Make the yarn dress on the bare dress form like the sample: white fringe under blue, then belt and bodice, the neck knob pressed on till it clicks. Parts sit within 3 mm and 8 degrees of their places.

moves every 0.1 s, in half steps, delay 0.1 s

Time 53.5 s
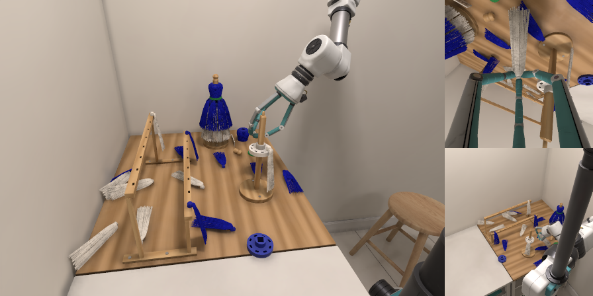C529 R527583427437578496503497400008t500488698i509505698m493504697e608473493

R573470447462526542500t500504499i495496498m503498499e486506496
R567476432457526545500e448526486
R546490423452526546500
R525502419455522542500t500505498i494495497m505497498
R505512433463516532500t500504499i495496498m504498499e426584459
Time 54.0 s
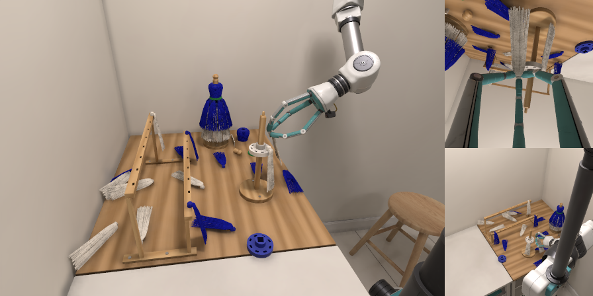C529 R537579417418557492491473404008t500488698i509505698m493505697e603477491

R496514452475510521500
R494510473
hold
hold
hold
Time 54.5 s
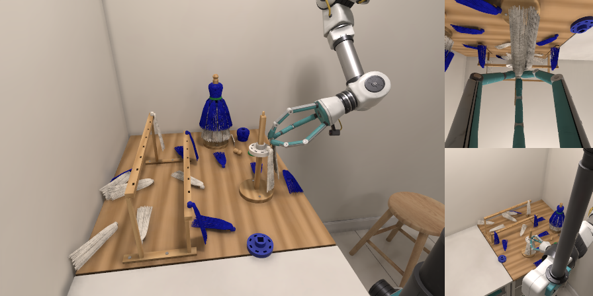C529 R536580409412546489490458410008t500487698i509505698m493505698e592489484

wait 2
R499502498498500501500
R495506498498500504500
R495508498
R497508499
R500508500
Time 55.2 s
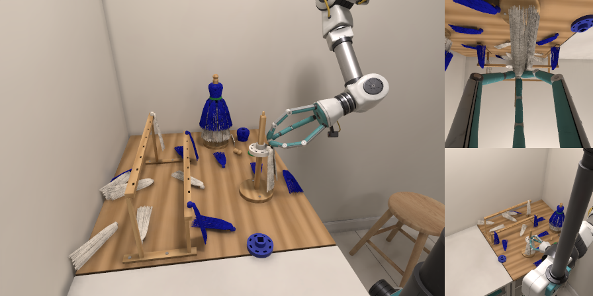C529 R535581409411545489490457410008t500487698i509505698m493505698e591490484

R502510499
hold
hold
Rt500505498i495494497m506496497
Rt500506498i494493497m508495496
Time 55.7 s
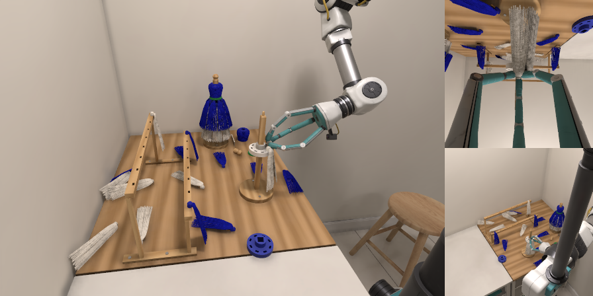C529 R535583409411544489490457410009t500488698i509506698m492505698e591491483

Rt500507497i492492496m509495495
Rm509495496
hold
R501494497t500506498
R501490497
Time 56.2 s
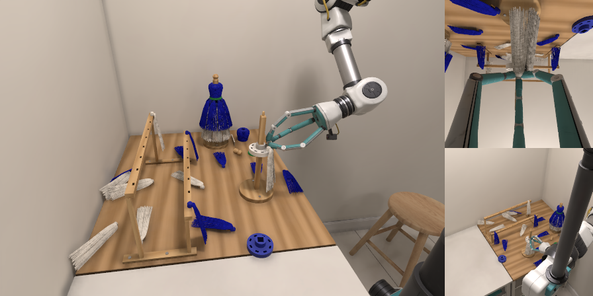C529 R535583409411544489490457410008t500488698i508505698m493505697e591491483

hold
R501494497t500503499i496496498m503498499
R502502496t500504499
R502506496
R503506498
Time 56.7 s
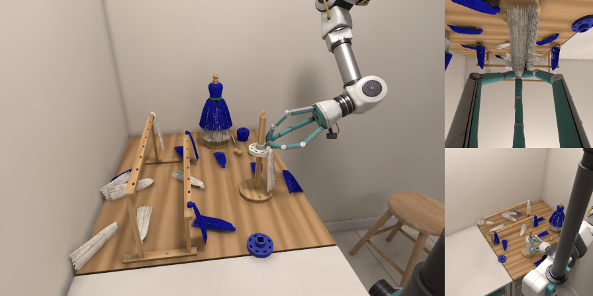C529 R534582409411544489490457410008t500487698i509505698m493504697e591491483

hold
Rt500505499i495495498m506497498
Rt500506498i494494497m508496497
Rt500507498i493493497m509495497
hold
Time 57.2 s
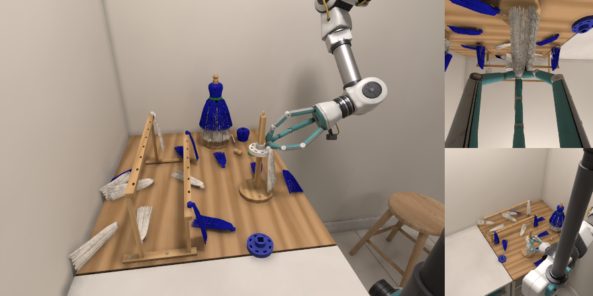C529 R534583409411544489490457410008t500488698i509505698m493505697e591491483

hold
hold
R503494501
R504490500
hold
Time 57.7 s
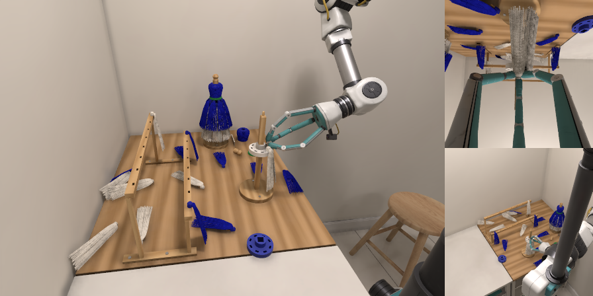C529 R534583409411544489490457410008t500488698i509505698m493505697e591491483

R504494500t500504499i496496498m503498499
R503502501
R502508499
Ri495496498
hold
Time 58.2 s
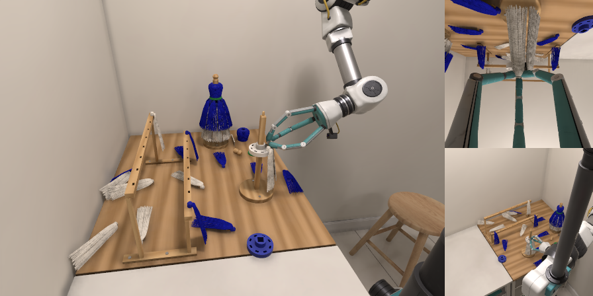C529 R535583410411544489490457410008t500488698i510505698m493505697e591491483

Ri494495498m505496498
Rt500506498i493494497m506495497
Rt500507497i491493496m508494496
hold
R502500499
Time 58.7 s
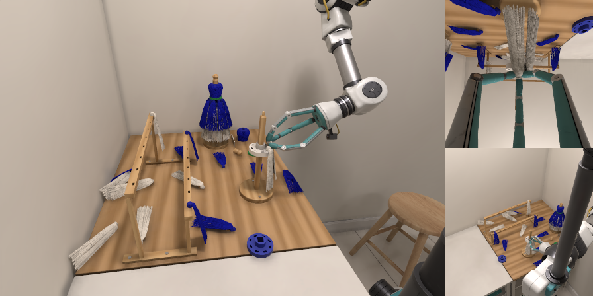C529 R535583409411544489490457410008t500488698i509505698m494505697e591491483

R500494500
R499490498
R499490498
R499494498t501503500i495496498m502498499
R501502497
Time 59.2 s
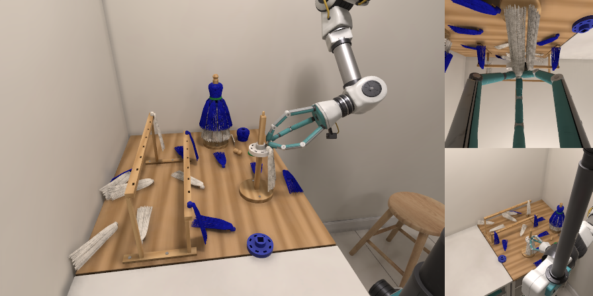C529 R534582410411544489490457410007t500488697i509505698m494504697e591491484

R502506499
R503506498m502498499
hold
Rt501505498i495495498m504497499
R501502497t501506498i494494497m506497498
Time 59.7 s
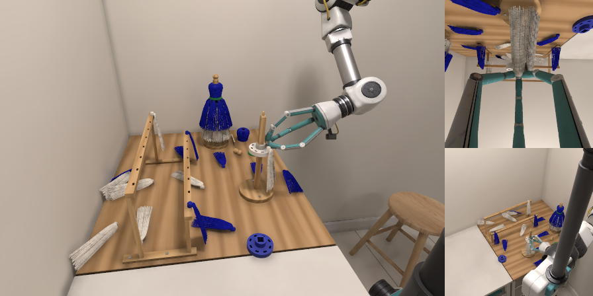C529 R534583410411544489490457410008t500487698i509505698m492505697e591491483

Rt501507498i493493497m508496497
Ri492493497m508495497
hold
hold
hold
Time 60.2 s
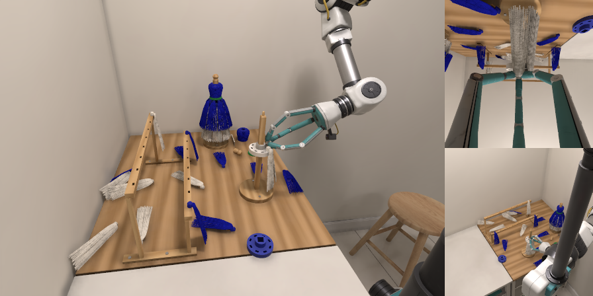C529 R534583410411544489490457410008t500488698i508505698m492504697e591491483

R505494497
R507488496
R507490496
R504494495t501506498i494494497m505498498
R505502497t500504498i496495497m502499499
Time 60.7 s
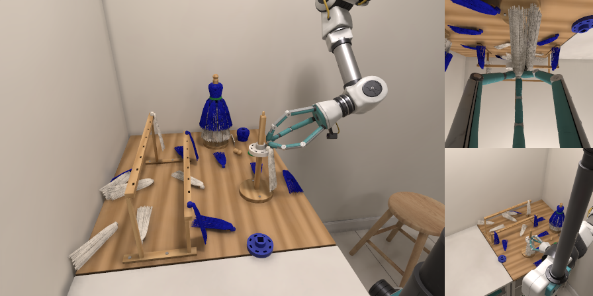C529 R535582409411544489490457410007t500488698i509505698m493504697e591491484

R503508498
Ri495495498
hold
hold
hold
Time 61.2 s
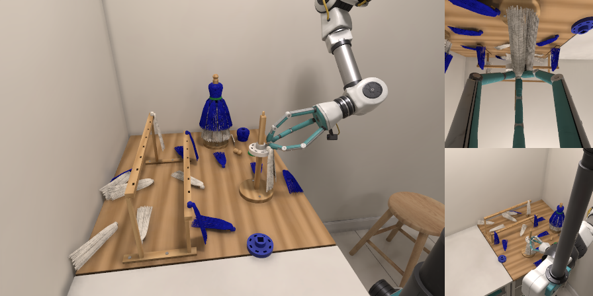C529 R535583409411544489490457410008t500488698i509505698m493505697e591492483

hold
hold
hold
R502500496
hold
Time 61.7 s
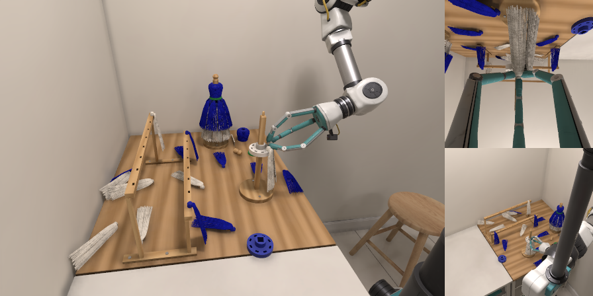C529 R535583409411544489490457410008t500488698i509505698m493505697e591492483

hold
R502500499
hold
hold
hold
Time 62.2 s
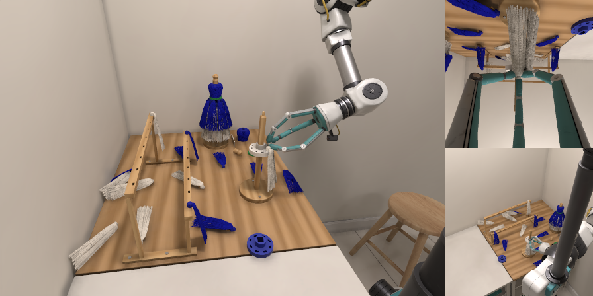C529 R535584409411544489490457410008t500488698i509505698m493505697e591492483

hold
hold
hold
hold
hold
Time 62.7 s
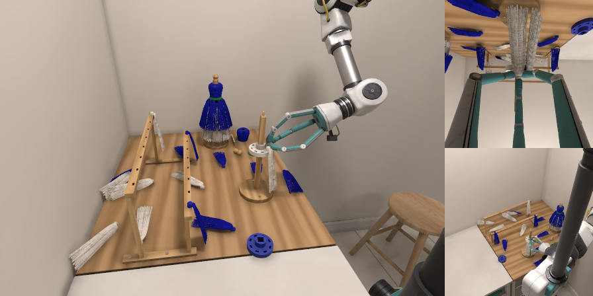C529 R535584409411544489490457410008t500488698i509505698m493505697e591492483

hold
hold
hold
hold
hold
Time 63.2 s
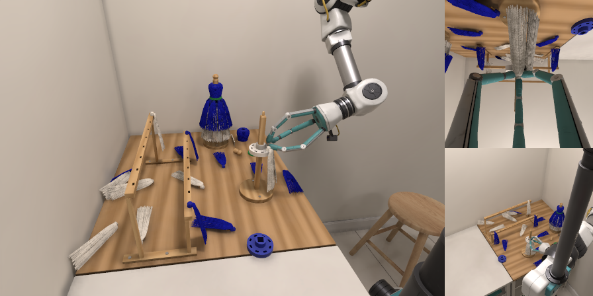C529 R535584409411544489490457410008t500488698i509505698m493505697e591492483

hold
hold
hold
R503500498
R503502498
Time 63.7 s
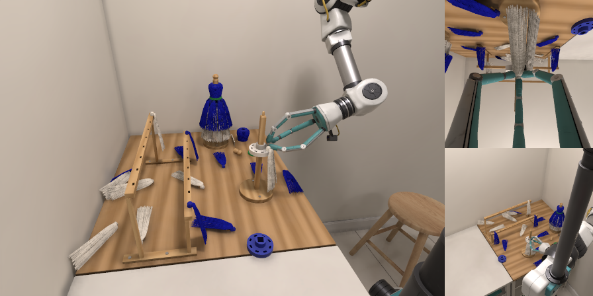C529 R535584409411544489490457410008t500488698i509505698m493505697e591492483

Rt500503500i496496498
Rt500501500i498499499m501500500
R503496498t500499500i501500500m499500500
R509494500i501501500m499501500
R514490501t500499500i501500500m499501500
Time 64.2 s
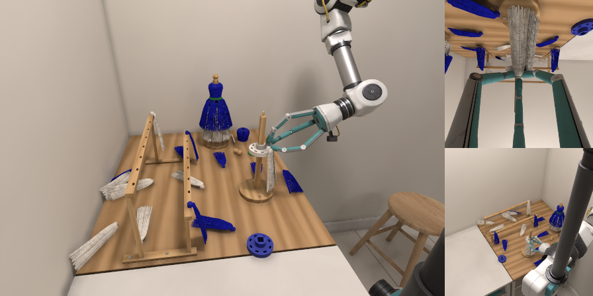C529 R535584409411544489490457410010t500486698i510506699m492505697e591492483

R526484501
R533478506
R523462528501500497500
R499448556502498495500t500499500i503502500m497502501
R457444578502498492500t500499501m495502502
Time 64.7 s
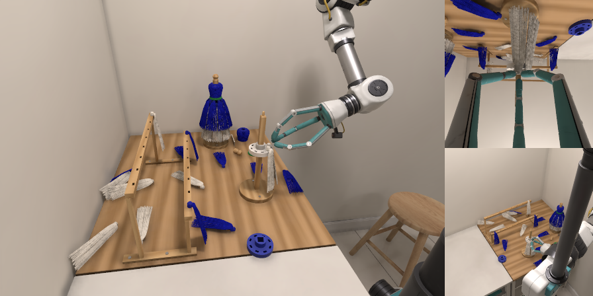C529 R539581411411545489490457410012t500486698i511506699m492506697e593490484

R416448587503498489500t500498501i503502501m495502502
R382456583502498487500
R359462576502500487500i501501501m498501501
R348466565500500488500t500499500e535472513
R342470558500500488500e510492501
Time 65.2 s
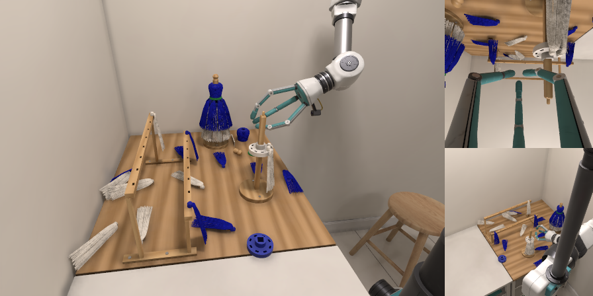C529 R523573426415551489488460409020t500484699i514508700m486508699e606471492

R341472551500500488500e492506498
R340474547499502487500
R338474543498502488500
R340474542499502489500
R344478540499502489500
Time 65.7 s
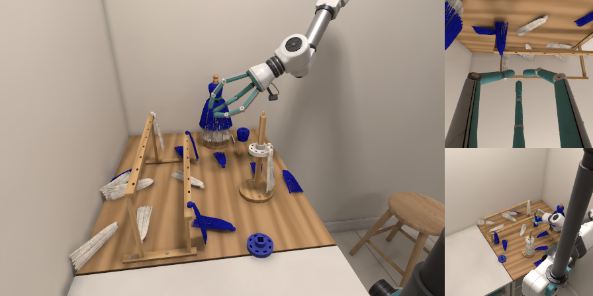C529 R491569437420559489484461409021t500483699i515508700m486508700e604472491

R351482537500502491500
R358488533500502491500
R368494527501502493500
R386502521502502495500
R407508514502502495500
